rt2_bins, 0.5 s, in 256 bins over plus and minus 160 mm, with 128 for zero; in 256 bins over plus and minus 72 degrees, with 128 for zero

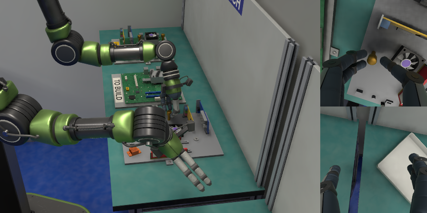R 697 -105 166, 60 13 -79, 52 -81 26, 126, tips 0 -75 146, 12 74 147, -12 74 147. L 531 299 44, -5 7 -100, 64 -76 -9, 24, tips 0 21 145, 12 -20 146, -12 -21 147. Base. Camera 806 -868 920, -21 79 -58, 96 27 2

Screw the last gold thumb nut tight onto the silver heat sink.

0 128 128 128 128 128 128 0 128 128 128 128 128 128 128 128 128 128 128 128 128 128 127 223 128 124 128 128 131 128 128 132 128 128 128 128
